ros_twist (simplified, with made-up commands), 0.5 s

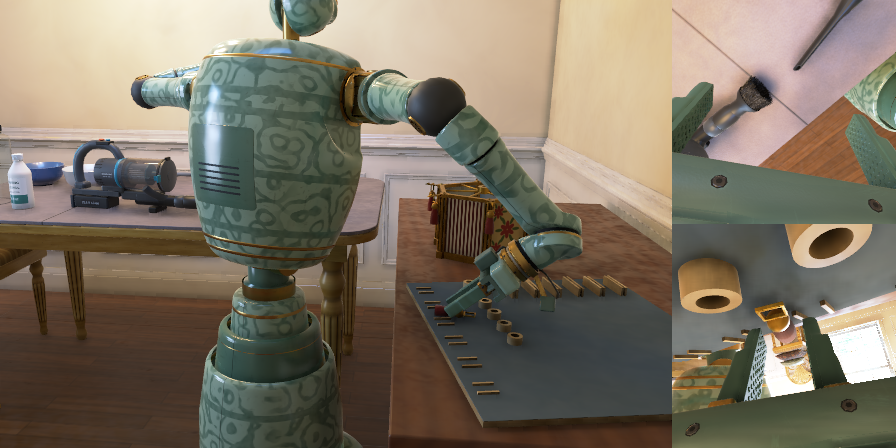R -83 -509 33, -29 70 -65, -93 -36 3, 31. L 341 392 241, 1 0 -100, -50 -87 0, 110. Base. Camera -1012 -920 435, 79 56 -25, 58 -81 1

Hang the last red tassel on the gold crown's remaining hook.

right_twist: {linear: {x: -0.001, y: 0.006, z: -0.006}, angular: {x: 0.00, y: 0.00, z: 0.00}}
right_gripper: {position: 0.012}
left_twist: {linear: {x: 0.000, y: 0.000, z: 0.000}, angular: {x: 0.00, y: 0.00, z: 0.00}}
left_gripper: {position: 0.110}
cmd_vel: {linear: {x: 0.000, y: 0.000}, angular: {z: 0.000}}
